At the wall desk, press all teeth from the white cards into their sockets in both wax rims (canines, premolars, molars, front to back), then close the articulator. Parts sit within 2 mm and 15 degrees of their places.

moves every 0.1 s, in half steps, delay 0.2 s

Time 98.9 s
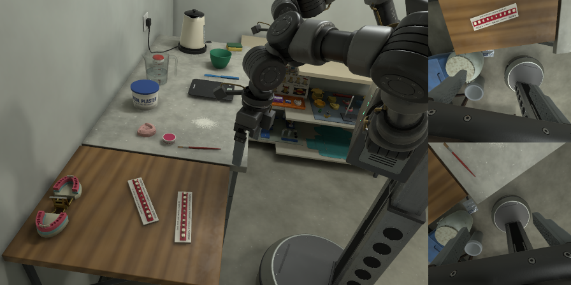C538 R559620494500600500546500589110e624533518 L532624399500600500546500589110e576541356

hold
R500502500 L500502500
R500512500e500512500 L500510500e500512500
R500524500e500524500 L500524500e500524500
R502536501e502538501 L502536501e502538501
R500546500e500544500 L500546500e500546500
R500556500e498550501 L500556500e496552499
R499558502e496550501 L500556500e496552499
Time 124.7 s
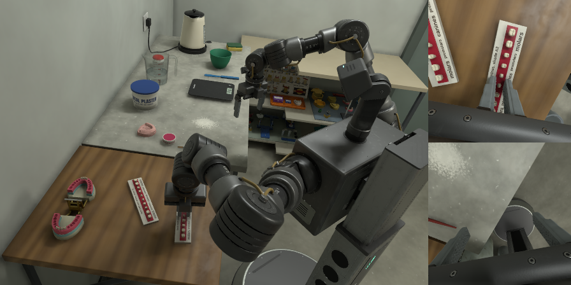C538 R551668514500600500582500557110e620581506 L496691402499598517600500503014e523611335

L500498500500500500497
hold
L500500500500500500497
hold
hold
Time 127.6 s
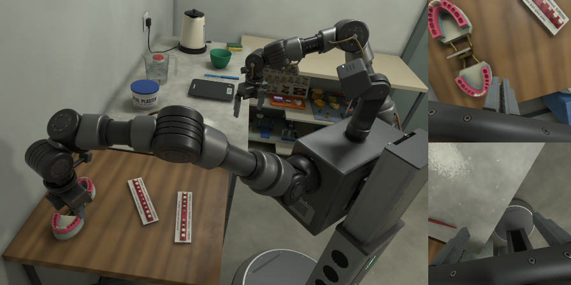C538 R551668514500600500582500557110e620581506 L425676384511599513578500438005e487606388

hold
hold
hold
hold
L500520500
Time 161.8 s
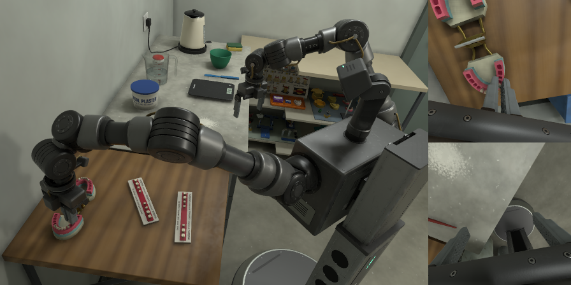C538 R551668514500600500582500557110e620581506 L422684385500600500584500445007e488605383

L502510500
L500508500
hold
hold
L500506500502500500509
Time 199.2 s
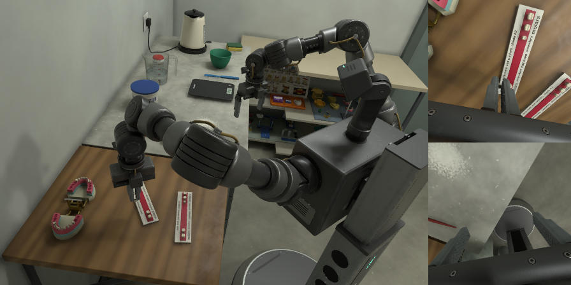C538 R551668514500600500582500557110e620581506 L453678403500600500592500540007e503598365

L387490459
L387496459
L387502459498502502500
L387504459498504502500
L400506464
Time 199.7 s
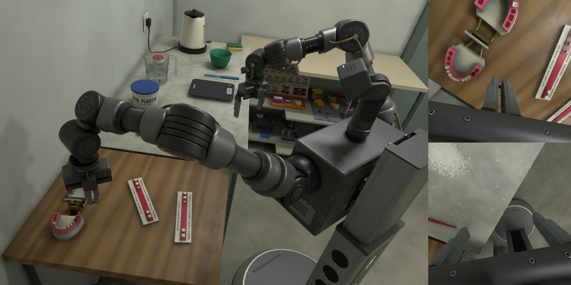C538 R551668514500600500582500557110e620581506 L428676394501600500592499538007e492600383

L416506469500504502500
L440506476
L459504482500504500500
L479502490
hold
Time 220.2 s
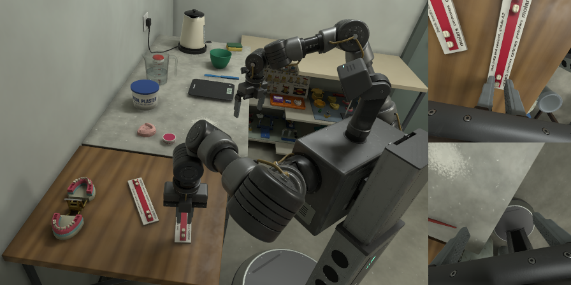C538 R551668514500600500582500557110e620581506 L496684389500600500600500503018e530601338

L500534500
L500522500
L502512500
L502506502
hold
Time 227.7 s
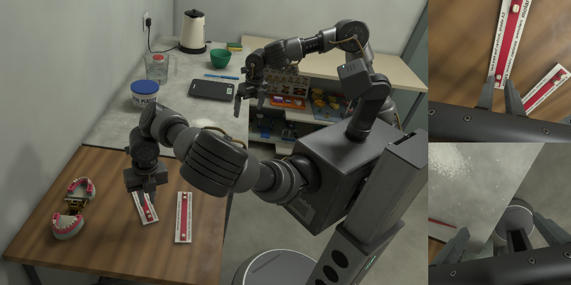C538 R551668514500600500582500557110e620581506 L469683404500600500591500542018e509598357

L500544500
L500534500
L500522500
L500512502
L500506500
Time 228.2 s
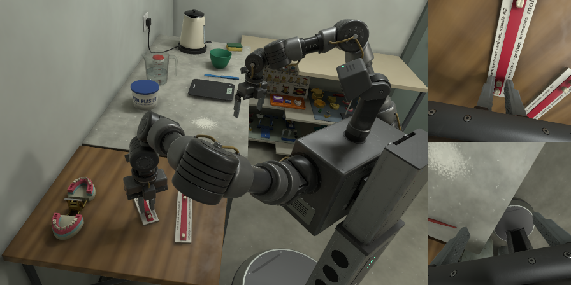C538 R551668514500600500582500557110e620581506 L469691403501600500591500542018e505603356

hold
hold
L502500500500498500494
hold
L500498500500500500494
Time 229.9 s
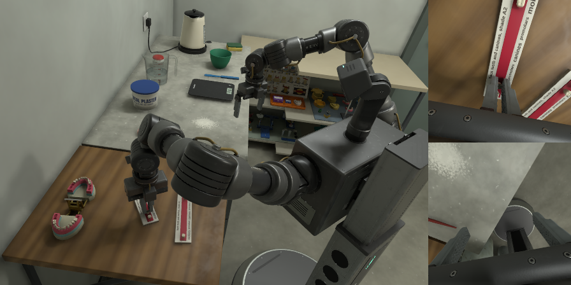C538 R551668514500600500582500557110e620581506 L469691404500600500591500542008e505603356

L459440490500510500500
L431442484500510500500
L408454479498510500500
L390470475498508500500
L384480474500510500500
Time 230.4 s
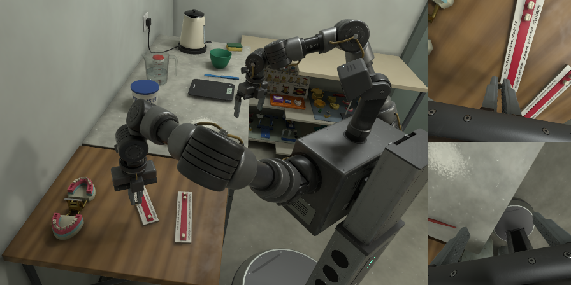C538 R551668514500600500582500557110e620581506 L456678401500600500593500536008e506596363

L383490472500510500500
L383496472500510500500
L383502472498508502500
L383506472498508502500
L394508474498510502500
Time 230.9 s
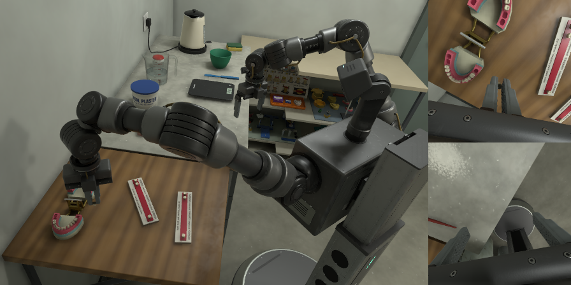C538 R551668514500600500582500557110e620581506 L429676394501600500596499529008e493599383

L411506476500510502500
L437504483500508502500
L458500486500506500500
L478500492
hold
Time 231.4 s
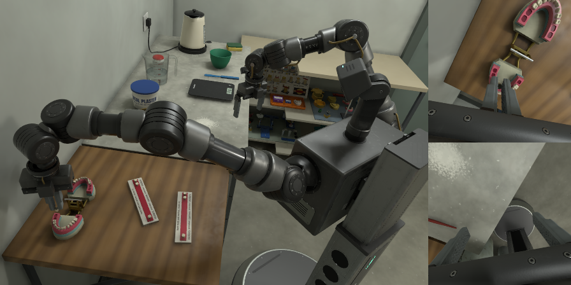C538 R551668514500600500582500557110e620581506 L410677389500600500598500522008e480613400

L500500500500500502500
hold
hold
L500500500
L498510500
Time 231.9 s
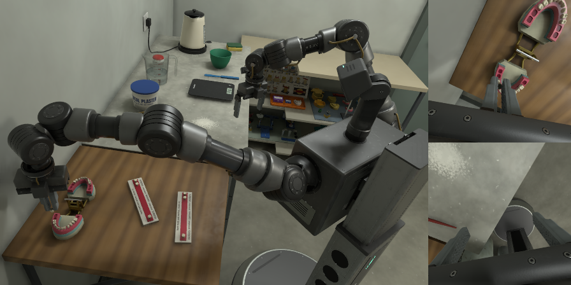C538 R551668514500600500582500557110e620581506 L409676389500600500598500521008e480614401

L498528500
L500538500
L502536500
L500526500
L500518500
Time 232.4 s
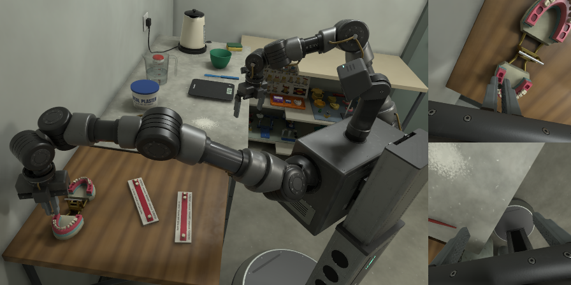C538 R551668514500600500582500557110e620581506 L408683389500600500598500521008e479616399

L500514502
L502512502
L502508500
hold
hold
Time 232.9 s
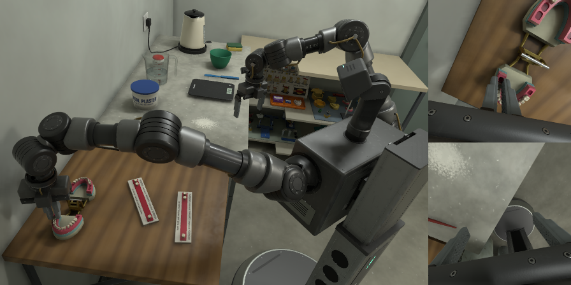C538 R551668514500600500582500557110e620581506 L409685389500600500598500521008e479617398

hold
L500506500500500500510
hold
hold
hold
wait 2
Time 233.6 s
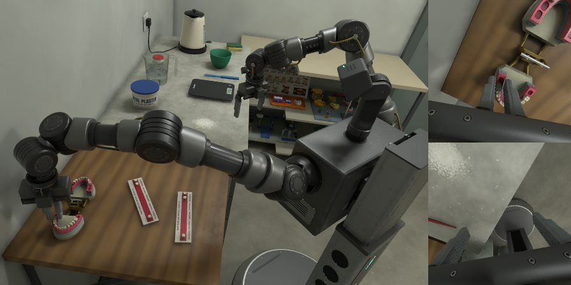C538 R551668514500600500582500557110e620581506 L408687389500600500598500521018e479617397

L502490502
L505480505
L517466515500496500500
L537458529500494500500
L559458547500492500500
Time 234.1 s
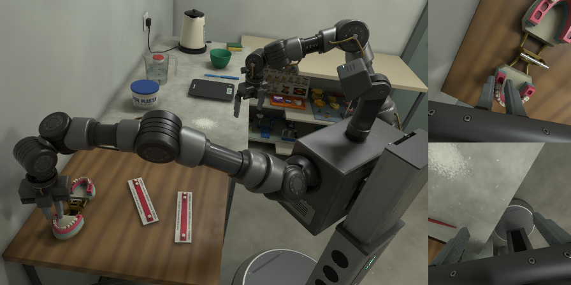C538 R551668514500600500582500557110e620581506 L409684390500600500598500521018e480615398

L579464561500490500500
L589474571500490498500
L594484574500490498500e549448453
L592492574500490498500
L594498576500490500500
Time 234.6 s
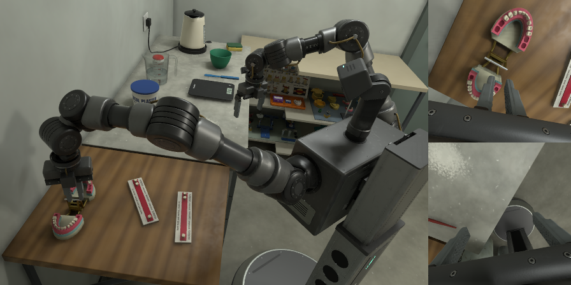C538 R551668514500600500582500557110e620581506 L425676403500600500596500528018e490600389

L594504576500490500500
L594512576502490498500
L584518568502490498500
L574524560502490498500
L555528545502492498500
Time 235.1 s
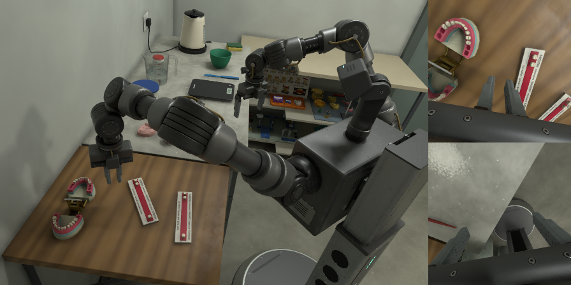C538 R551668514500600500582500557110e620581506 L447677420499600500593501536018e496596381

L537528529502492498500
L517522515500494498500
L507512505
L502504502
hold
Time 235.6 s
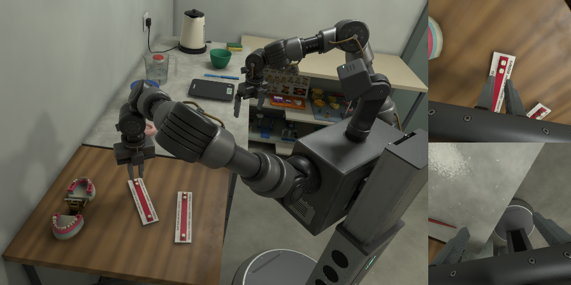C538 R551668514500600500582500557110e620581506 L457683428500600500591500542018e494599380

hold
L500520500
L500538500
L500544500
L500534500
L502522500
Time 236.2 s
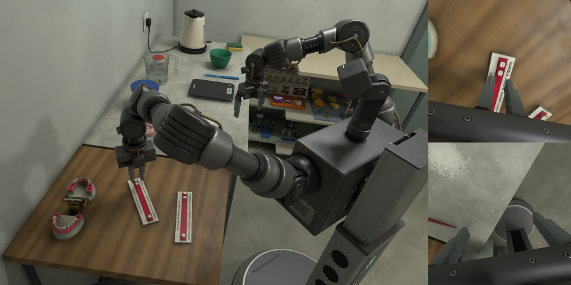C538 R551668514500600500582500557110e620581506 L457688428500600500591500542018e492602379

L502512500
L500506500
hold
hold
L500498500500500500494
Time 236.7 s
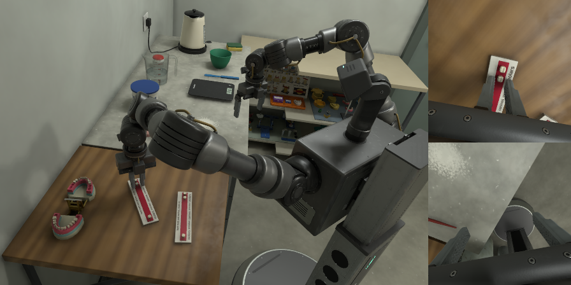C538 R551668514500600500582500557110e620581506 L457692428500600500591500542018e491603379

hold
L502498500500500500495
L500500500500500500496
L500500500500500500497
hold
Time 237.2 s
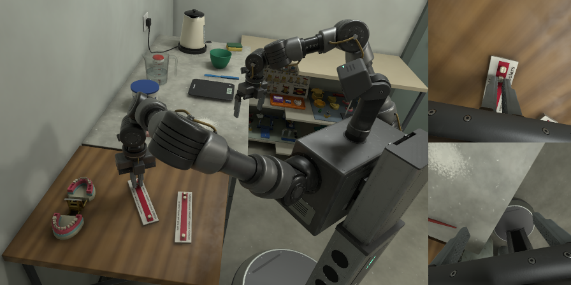C538 R551668514500600500582500557110e620581506 L457691428500600500591500542009e491603379

L502500502500500500497
hold
L500500500
L500500500
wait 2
L500486500
L496470499500504500500
L487448495500508500500
L471436490500512500500
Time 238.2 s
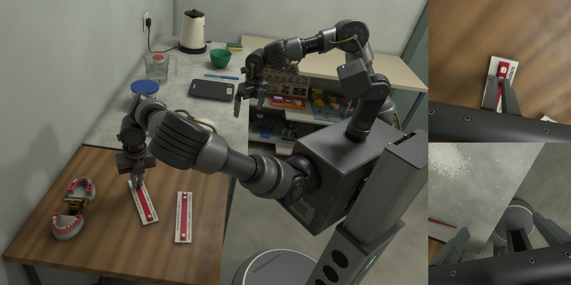C538 R551668514500600500582500557110e620581506 L457690428500600500591500542008e492602379

L443436484500512500500
L419448476500512500500
L400470470500512500500
L395488467500514502500
L403500470500514502500
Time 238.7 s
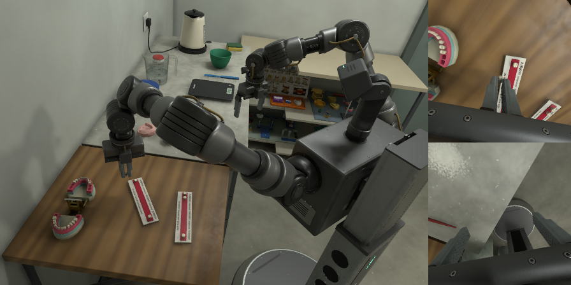C538 R551668514500600500582500557110e620581506 L442676424501600500595499532008e494596388

L419504475500514502500
L441504482498512502500
L459504488498510502500
L478500494
L491500496500502500500
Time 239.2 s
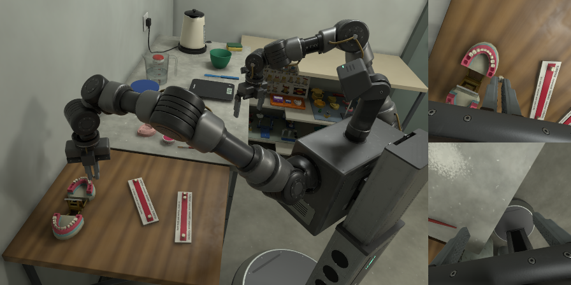C538 R551668514500600500582500557110e620581506 L424677419500600500598500522008e488601400

hold
L502500500
hold
L500510502
L500526500
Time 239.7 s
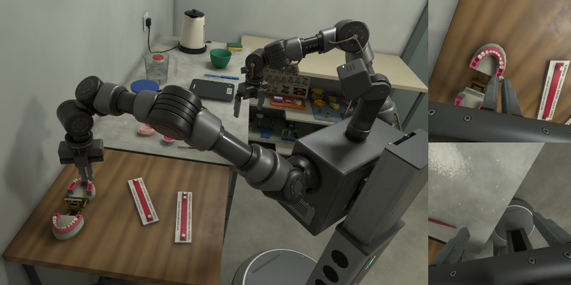C538 R551668514500600500582500557110e620581506 L423677418500600500598500521008e488601401

L500538500
L498536498
L500528500
L500516500
L502512500
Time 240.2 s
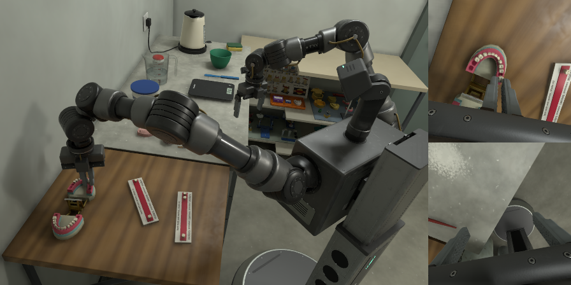C538 R551668514500600500582500557110e620581506 L423684418500600500598500521008e486605399

L502510500
L500510500
hold
hold
hold
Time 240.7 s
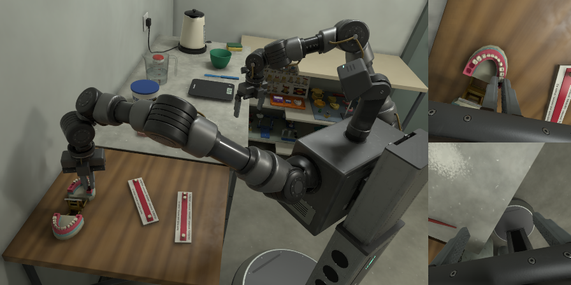C538 R551668514500600500582500557110e620581506 L423685418500600500598500521008e485605398

L500508500500500500510
hold
hold
hold
L502496502
L506482501
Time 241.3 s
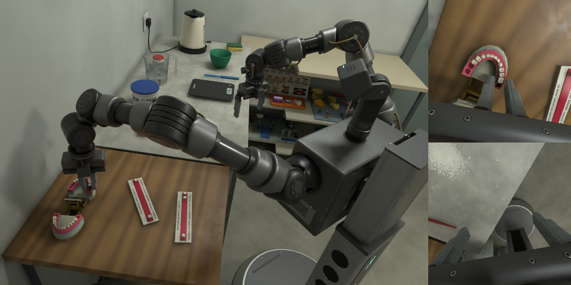C538 R551668514500600500582500557110e620581506 L423687418500600500598500521018e485606397

L515472501
L535464499500504500500
L561462497500506500500
L587462498500508500500
L606470498500506498500e551460426
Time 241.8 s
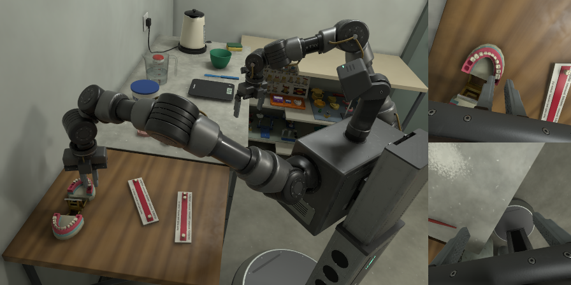C538 R551668514500600500582500557110e620581506 L427682418500600500598500520018e489601393

L614478498500506498500
L616486498500506498500
L616492498500508498500
L616498498500508498500
L618502497500508498500
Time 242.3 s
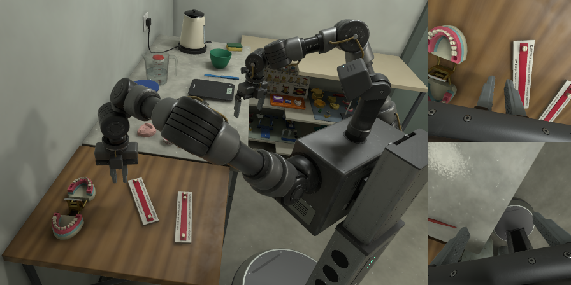C538 R551668514500600500582500557110e620581506 L452676418499600500599500515018e501594374

L620506499500506498500
L618510497500506498500
L614514498500506498500
L602520499500508498500
L582524499500508498500
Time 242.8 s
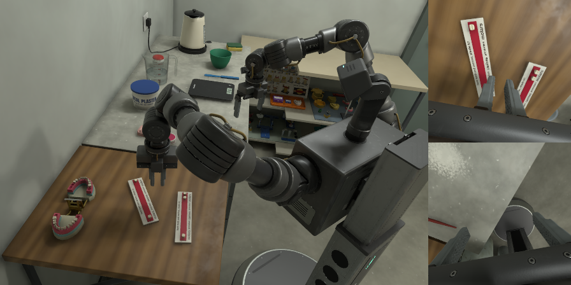C538 R551668514500600500582500557110e620581506 L480677417499600500600501509018e509596360

L557526500500506498500
L535522501502504498500
L517514503
L506506501
hold
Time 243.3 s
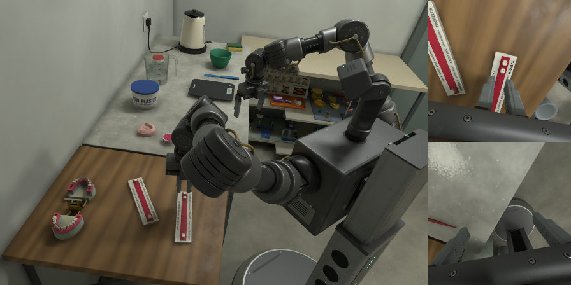C538 R551668514500600500582500557110e620581506 L495682417499600500600501504018e509598356

L500500500
hold
L500510500
L500528500
L500540500
L498540500
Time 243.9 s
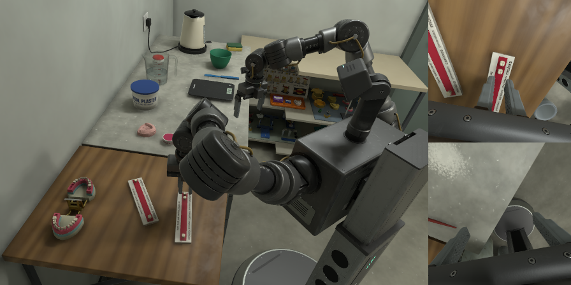C538 R551668514500600500582500557110e620581506 L496685417500600500600500503018e508599356

L500528500
L500518502
L502510502
hold
hold
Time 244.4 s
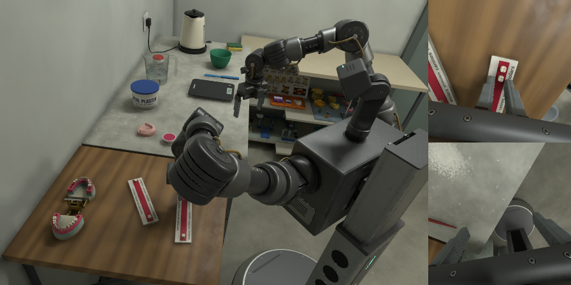C538 R551668514500600500582500557110e620581506 L495691417500600500600500503018e503603357

hold
L500498500500500500494
hold
L500500500500500500494
L500500500500500500496
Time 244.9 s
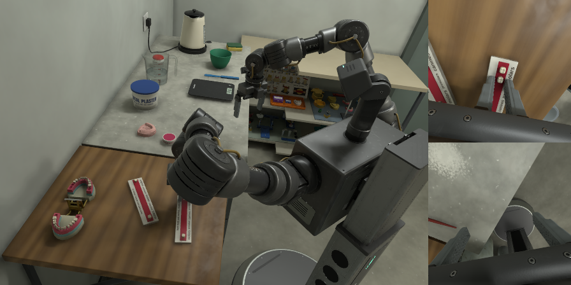C538 R551668514500600500582500557110e620581506 L496691417500600500600500503012e503603357

hold
L500500500500500500496
hold
L500500500500500500497
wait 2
L498484500
L492470500500502500500
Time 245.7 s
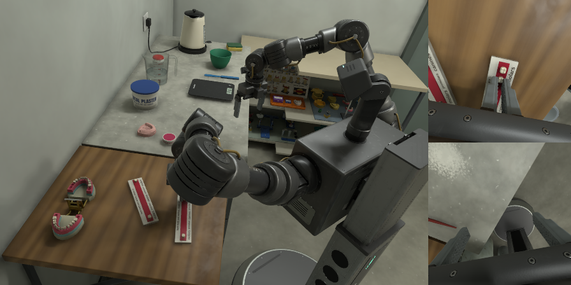C538 R551668514500600500582500557110e620581506 L495692417500600500600500503008e503603357

L473452500500506500500
L453446500498508500500
L423448502500510500500
L400458503500510500500
L386470504500510500500
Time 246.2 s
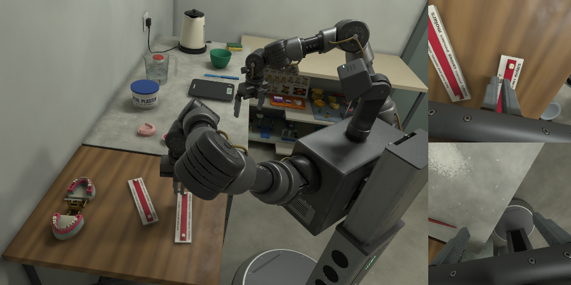C538 R551668514500600500582500557110e620581506 L485680417500600500600500498008e507598359

L380478503498508502500
L380486503498508502500e475482565
L380492503500510502500
L380496501500510502500
L378500502500510502500
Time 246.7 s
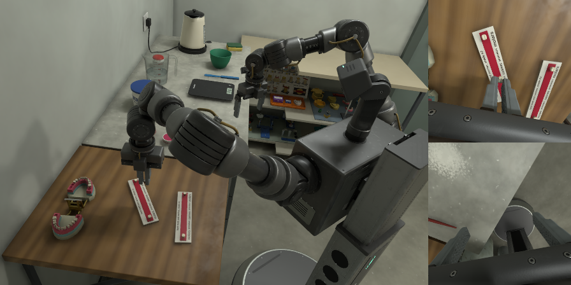C538 R551668514500600500582500557110e620581506 L459676418501600500600499491008e501595372

L378502502498510502500
L376504502498510502500
L378504504500510502500
L380504503500510502500
L394506502500510502500
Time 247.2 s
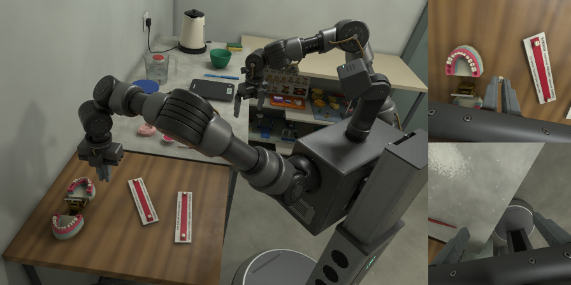C538 R551668514500600500582500557110e620581506 L427676418501600500598500482008e491598395

L410506501500508502500
L434504500500508500500
L455500499498506500500
L477500499
L492500500500502502500
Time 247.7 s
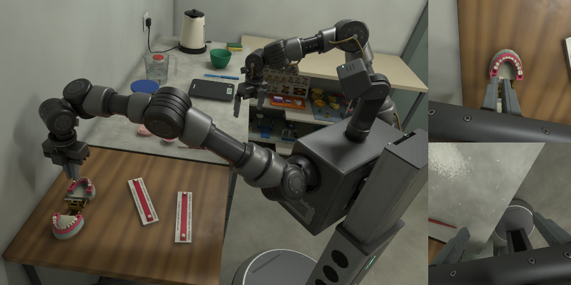C538 R551668514500600500582500557110e620581506 L411677419501600500597499475008e481612415

hold
hold
hold
L500518500
L500536500
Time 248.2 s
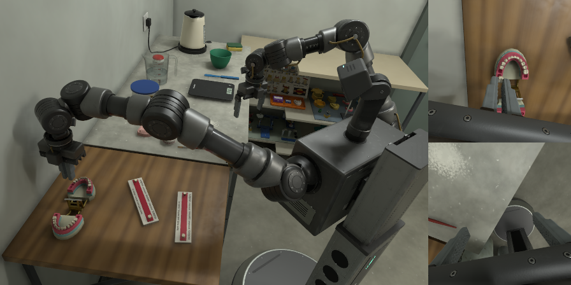C538 R551668514500600500582500557110e620581506 L409677419500600500597500474008e481612415

L500542500
L500532500
L500520500
L502514500
L502512502
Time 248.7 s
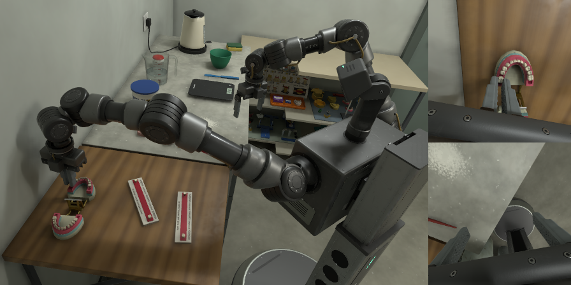C538 R551668514500600500582500557110e620581506 L409685418500600500597500475008e480615413

L500510502
L500508500
hold
hold
hold
L500508500500500498510
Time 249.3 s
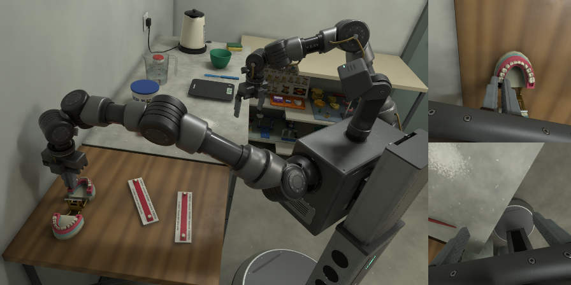C538 R551668514500600500582500557110e620581506 L410686419500600500597500475008e479615412

hold
hold
hold
L500496500
L506484499
L515474495500498502500
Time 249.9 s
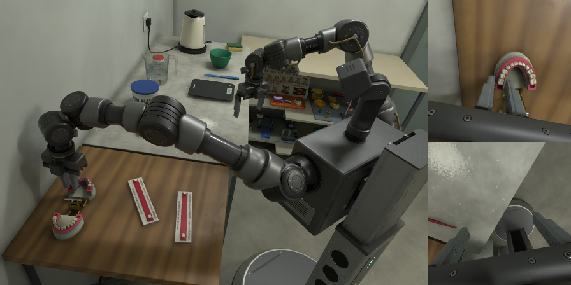C538 R551668514500600500582500557110e620581506 L409687419501600500597499475018e479615413

L534466487500494502500
L557464478500492500500
L580466471500492500500
L597472465500492500500
L606478459500492498500
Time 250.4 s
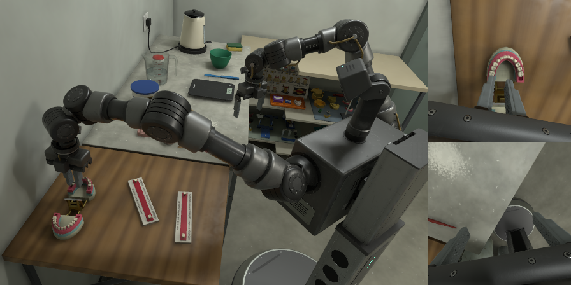C538 R551668514500600500582500557110e620581506 L417680416500600500598500478018e485604402

L607484456500492498500
L607490456500490498500
L608494460500490498500e560484397
L608496458498490498500e567476414
L610498458498492498500e571480419
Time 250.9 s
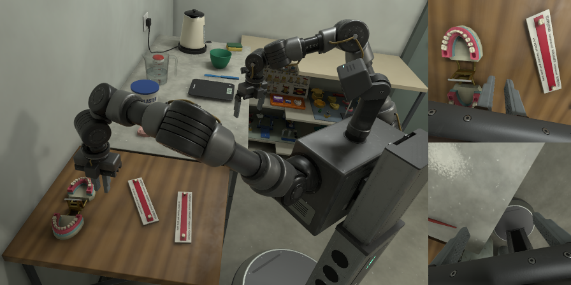C538 R551668514500600500582500557110e620581506 L441676406499600501599501485018e499597373

L608500458500492498500e569492420
L608502458502492498500
L607504456500490498500
L608508458500490498500
L610512458500490498500
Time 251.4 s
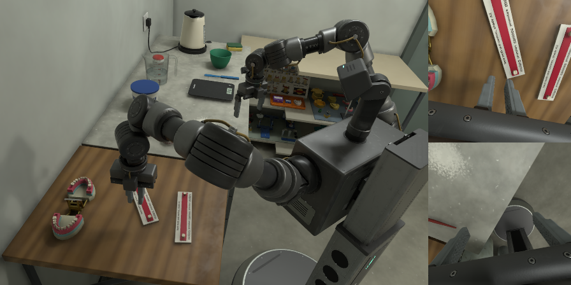C538 R551668514500600500582500557110e620581506 L467676396499600500600501492018e516596353

L606514461500490498500
L592518464500490498500
L578520471499492496500
L553522480499492496500
L532520489500494498500
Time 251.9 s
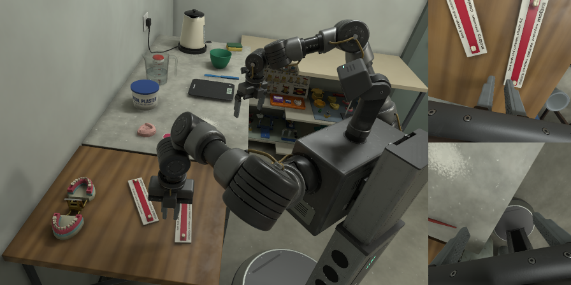C538 R551668514500600500582500557110e620581506 L491679387499600500600501500018e532600338

L515514495
hold
hold
hold
L500520500
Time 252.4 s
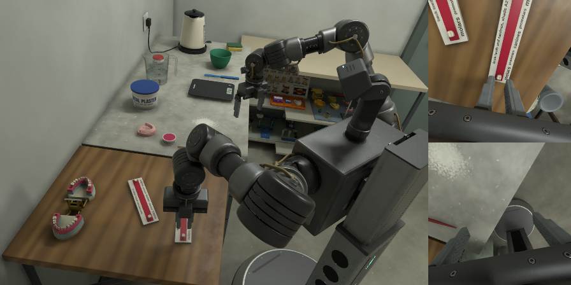C538 R551668514500600500582500557110e620581506 L497683385500600500600500503018e534601336

L500538500
L500544500
L500534500
L500522500500498500500
L502512500
L502506500
